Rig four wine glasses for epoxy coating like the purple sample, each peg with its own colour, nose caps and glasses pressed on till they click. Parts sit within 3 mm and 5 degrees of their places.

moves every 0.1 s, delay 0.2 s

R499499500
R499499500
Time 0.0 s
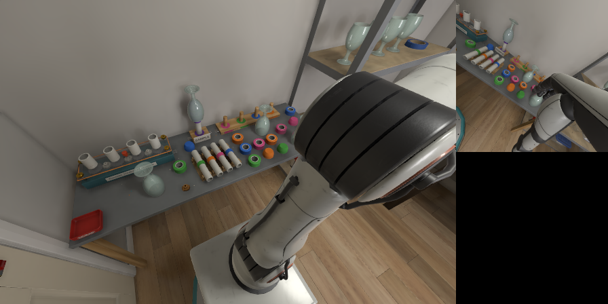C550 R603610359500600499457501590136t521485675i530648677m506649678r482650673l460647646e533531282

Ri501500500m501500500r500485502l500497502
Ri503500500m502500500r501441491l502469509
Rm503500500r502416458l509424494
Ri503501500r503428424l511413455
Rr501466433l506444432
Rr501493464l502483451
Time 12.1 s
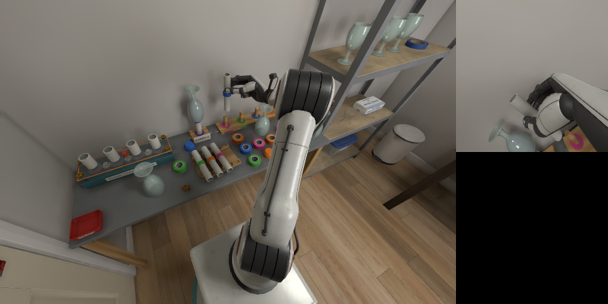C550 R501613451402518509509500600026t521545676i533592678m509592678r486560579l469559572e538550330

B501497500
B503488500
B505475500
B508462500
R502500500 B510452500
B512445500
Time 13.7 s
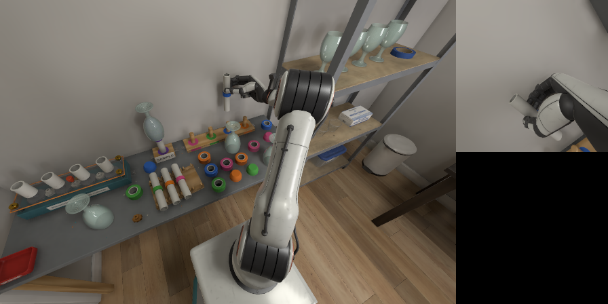C550 R501613451402518508508500600026t521545676i533592678m510592678r486561580l469559572e537550329

hold
hold
hold
Rt506542482m498476489
hold
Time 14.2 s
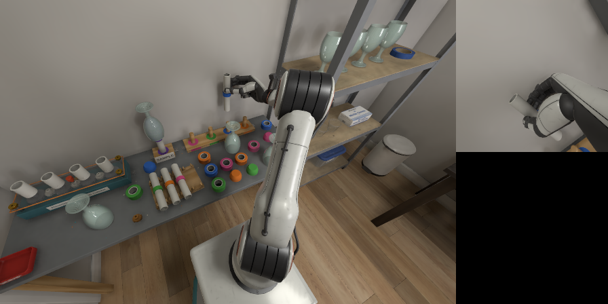C550 R501613451402518509509500600026t521545676i533592678m510592678r486561580l469559572e538550330

hold
R501505499
R501511499
R501519499
R501523498
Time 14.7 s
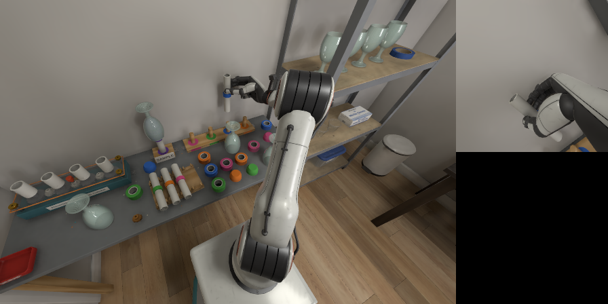C550 R501615451402518509509500600026t522545676i533592678m509592678r486561580l469559572e538551330

R501521498
R501514499
R500507499
hold
hold
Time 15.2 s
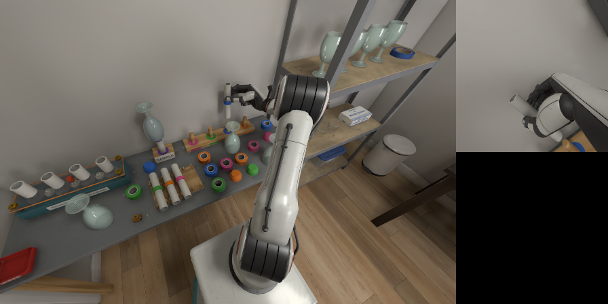C550 R502626451402517508509500600026t522545676i533592678m509592678r486561580l469559572e540555335

R501504494501500500500
R503509491
R503513493
R501513497
R500512499
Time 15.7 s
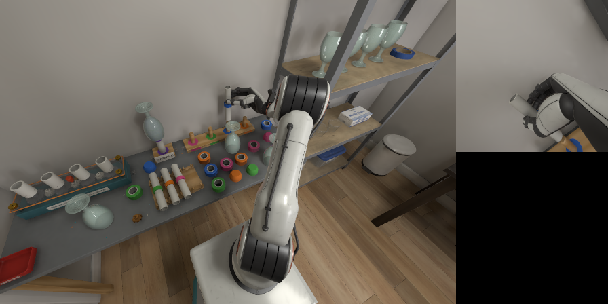C550 R503629449402517509509499600026t522545676i533592678m509592678r486561580l469559572e540556335

R500510499501500500500
R500512498
R499515498
R499521499
R500526499
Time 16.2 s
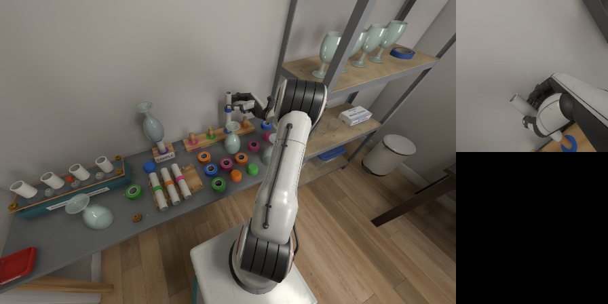C550 R503636449402517509509498600026t522545676i533592678m509592678r486561580l469559572e542559338

R500528498t505544481i497478493m499478490
R500519499
R499518497
R499522495
R500500500500500500500
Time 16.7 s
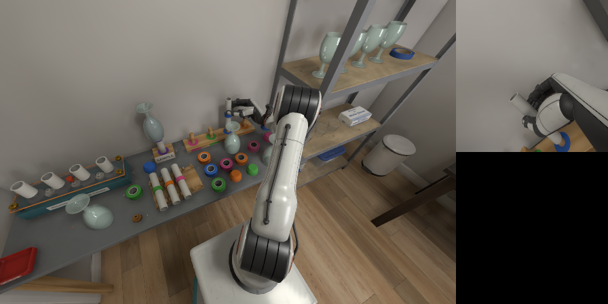C550 R503645450402517509508496600026t524545676i533593678m509591678r486561580l469559572e543566344

hold
hold
Rt502544481
hold
R500499499t501541483i498479493m499481492
R499498496498501497500t499534487i498483494m499484493r500501499l500500499
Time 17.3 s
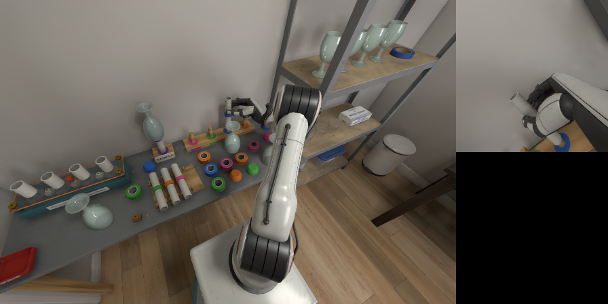C550 R503645450402518509508495600026t524545676i533593678m509591678r486561580l469559572e543566343

R498497494496501495500t498527491i499487496m499488495
R498495496498500493500t498520493i499490497m499490496
R499498498499500492500t500517495i499492498m499491497
R500500499500500492500t500515496i499493498m499491497
R500502499500500493500t500513497i499494499m500492497l501500501
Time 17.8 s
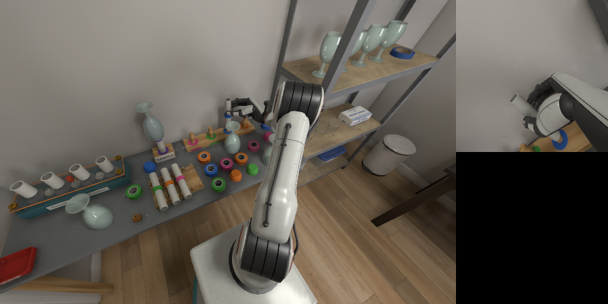C550 R502645449404526509509499600027t521544676i534592678m509592678r486562579l468559571e542562340

R500505499500500494500t501513497i499495499m500493497
R500507498500500495500t501512497
R499506498500500495500i500496499
R499505499500500496500t501511497m499494498
R499504499500500497500
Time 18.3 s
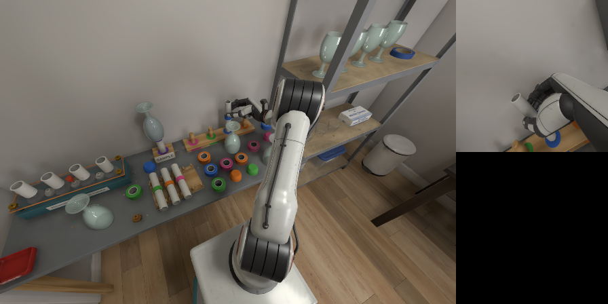C550 R503648449407536509509499600028t521543677i533592678m509592678r486562579l469559572e540559339

R500503499
R500501498t501510498
hold
hold
Ri499496499m500495498
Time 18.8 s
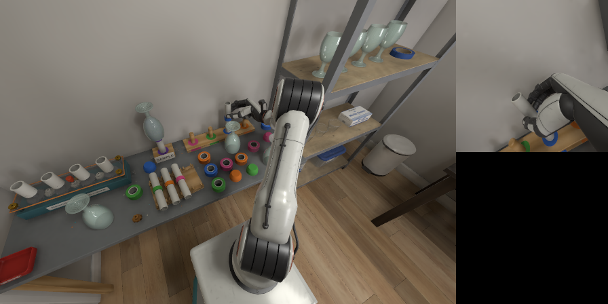C550 R503650449408539509509498600028t521543677i534593678m509592678r486562579l469559572e540559339

R499500499t500505499i500498500m500497499
Rt500499500i500501500m500501500
hold
Rt500498500i500502500m500502500
Rt500498500i500502500m500502500
R500497499t500497500i500503500m500503500
R500491499t500492500i500507500m500506500r500499502l500499502
R500484499i500505500r500497509l501497508
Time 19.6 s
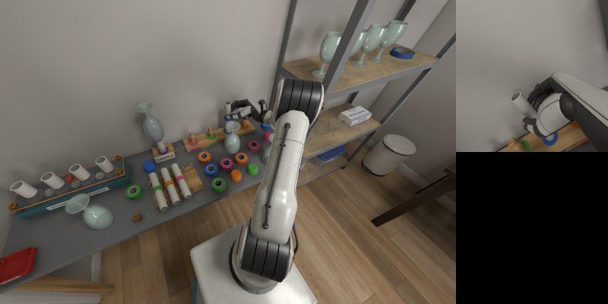C550 R502651449409540509509498600034t521540677i534596678m509595679r486562579l469559572e540559339

R500474499i500502500r500498506l501498505
R500467499r500497509l501498508
R500465499r500498506l501499506
R499467498499500499500t500501500i499498500m500498499r500498506
R499470498498501498500r500500503
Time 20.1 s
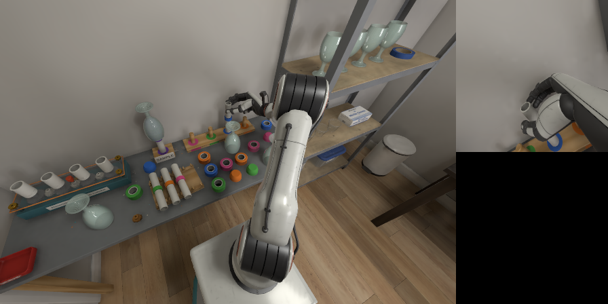C550 R503638449409540509509498600046t521533677i534600678m509601679r486558589l469556580e539554334

R498470497497502497500r500500502l500500501
R495465493495503495500t500501500
R491459488493504494500
R485458480492505493500
R479464473492506492500
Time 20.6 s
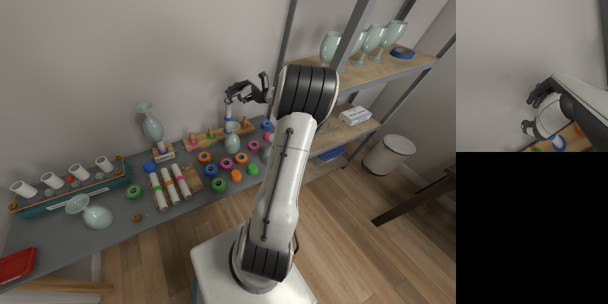C550 R501621447411545510513505599043t521534677i533598678m509599678r486557593l469556584e535545323

R474474467492506491500
R472486465491505491500
R473496466491504492500
R475502468492504493500
R478505472493504493500
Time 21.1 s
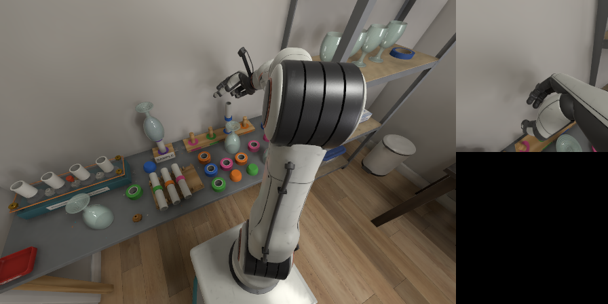C550 R489608432420560512527517595043t521535677i533598678m509599678r486557594l469556584e525533298

R479507475493503493500
R480509476493503494500
R482510477493503494500
R483511478492503494500
R483511479493504494500
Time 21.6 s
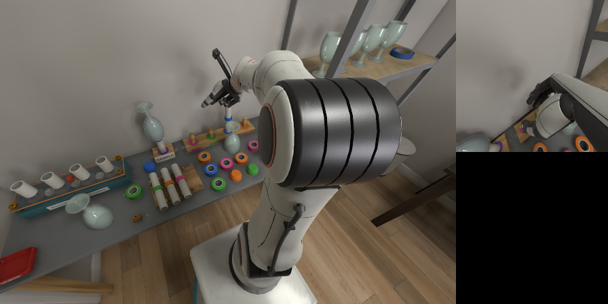C550 R478612417429570510538525589043t521535677i533598678m509599678r486557594l469556584e522530282

R482513478493504494500
R481514477492504494500
R480517476491505493500
R478519474491505492500
R476524471490506491500
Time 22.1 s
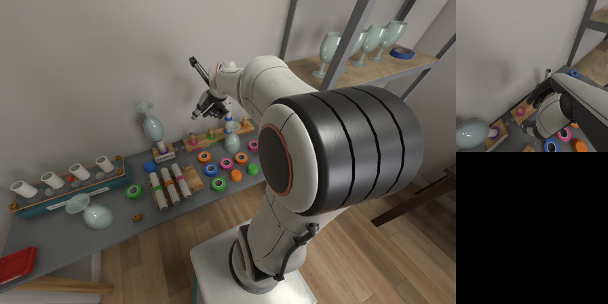C550 R469620405438579506549532581043t521535677i533598678m509599678r486557594l469556584e522530277

R474528468488507490500
R473531467488507490500
R472534466488507490500
R473536467488507491500
R474537469488506491500
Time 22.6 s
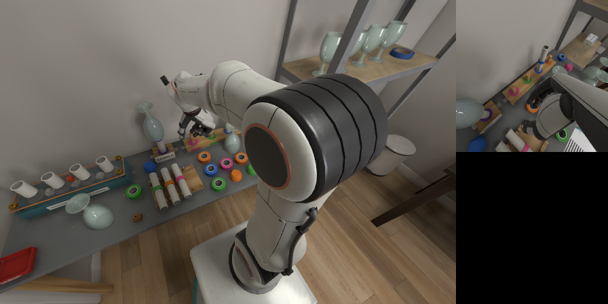C550 R456635389454589498565536567043t521535677i533598678m509599678r486557594l469556584e519530281

R476540471488506491500
R478540473490506492500
R483537478491505494500
R488533484493503496500
R493525491495502497500
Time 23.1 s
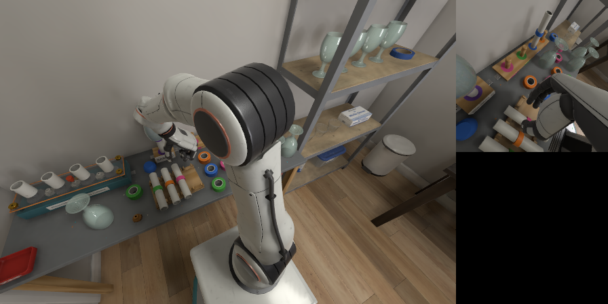C550 R444656372469594486579534551043t521535677i533598678m509599678r486557594l469556584e505534294

R497517495497501498500
R500507498498501500500
R501501499
hold
hold
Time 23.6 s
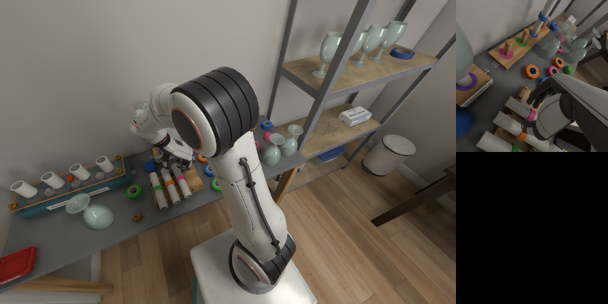C550 R441666369472594480582534546043t521535677i533598678m509599678r486557594l469556584e496538301

hold
R502499500
R503499501
hold
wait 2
R501504500
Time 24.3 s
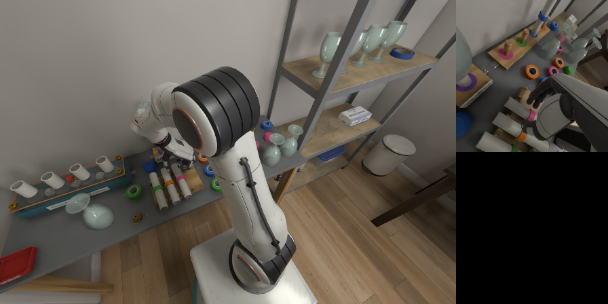C550 R441666369472594480582534546043t521535677i533598678m509599678r486557594l469556584e496538301

R501510501
R501517501
R501521502499499499500
R501520501
R501517500
R501513499
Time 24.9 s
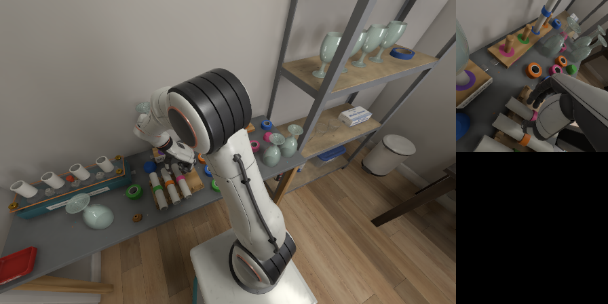C550 R441673370473594479582534546043t521535677i533598678m509599678r486557594l469556584e493540305

R501509499t500503500i500497500m500498500
R500504499t500506500i500495500m500496500
Ri500495500m500496500
R500499499t500505500i500495500m500496500
R500498499t500505500i500495500m500496500
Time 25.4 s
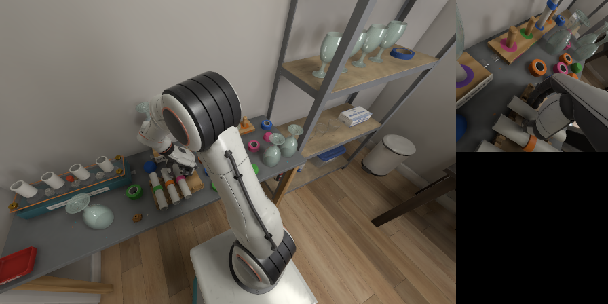C550 R441680369473594479582534546038t522537677i533596678m509597678r486557594l469556584e490542307

Rt500505500i500499500m500496501
R500499500t500500499m500499500
R500499500t501517495i499490497m500493497r500500498l501500499
R500498499t503533488i498482494m499485493r500500496l501501496
R500493499t505546481i497475491m499479490r500500496
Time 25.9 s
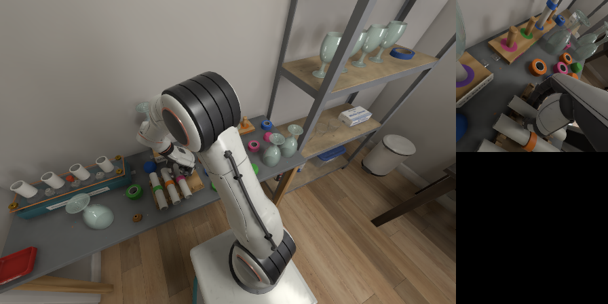C550 R441680369473594479582534546031t522541677i533593679m509593679r486557594l469556584e490542307

R501486500r500500496l501501496
R501477500r500500496l501501497
R501471500t505541484i497478493m499480492r500500496l501501497
R501474500t505541483i497477492m499480491r500501496l500501497
R501481499500500500500t506543482i497476492m499479491r499501496l500501497
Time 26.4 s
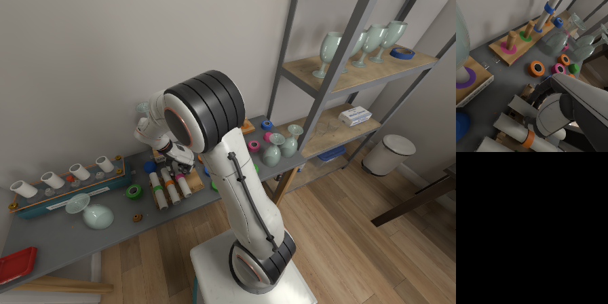C550 R440674369473594479582534546026t521544676i533591678m509592677r486557588l470557579e492541305

R501490499r499501496l500501497
Rr499501496l500501497
hold
Rr500502498l500501498
R501498500
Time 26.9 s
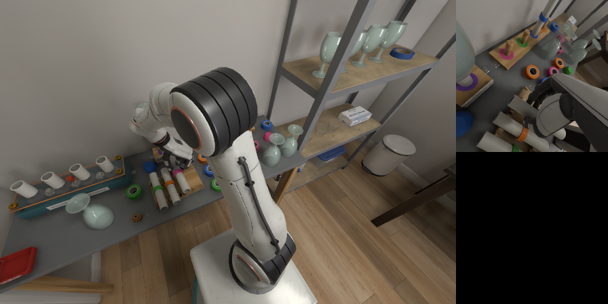C550 R440666369473594480582534546026t521544676i534591678m509592677r486558582l469559574e495538302

R503495499497499501500
R505490498494498502500r499502499
R508484497490497504500
R510479496486497507500
R511477496485496509500
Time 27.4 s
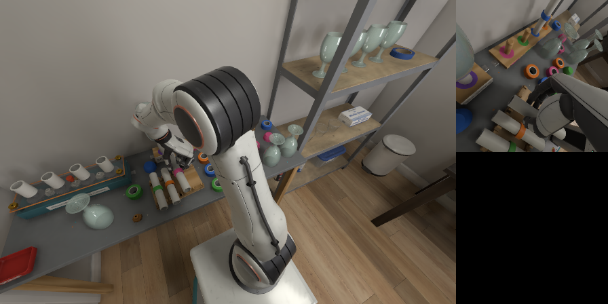C550 R441663368471592473580538545026t521544676i534591678m509592677r486560580l469560572e496538302

R511477498485495510500
R511478499485495511500
R511478500486495513500
R511480500487495514500
R511480502488495515500
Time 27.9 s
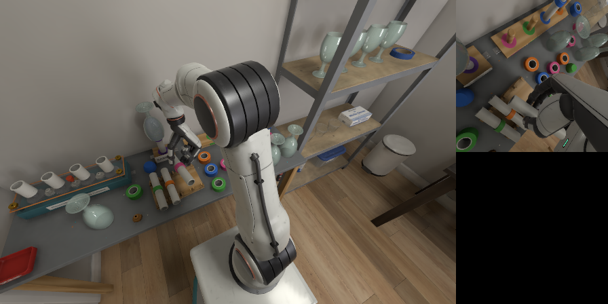C550 R446650365459574447568563537026t521544676i534591678m509592677r485561579l469560572e503537304

R511481503490496516500
R511481504491497517500
R510482505493497517500
R510483507495498518500
R509483508496499519500
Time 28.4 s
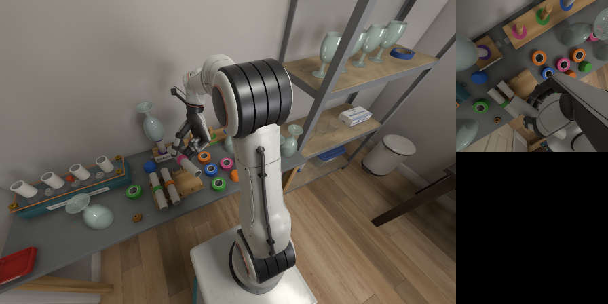C550 R451639366446548431542587527026t521544676i534591678m509592677r485561579l469560572e509537309

R509484509497499519500
R509486510498500519500
R508486511500501519500
R507487513502502519500
R507488514503503518500
